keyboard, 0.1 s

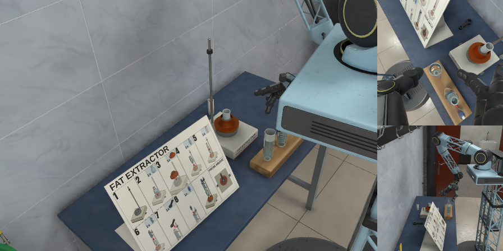R 244 808 962, -57 81 -14, -25 -1 97, 71, tips 0 -48 176, 30 121 161, 0 46 178, -30 121 161. Camera 1033, -5 65 76, 100 7 0

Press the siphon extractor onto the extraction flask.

> f5 s3 index 0 -1 1 ring 0 -1 1
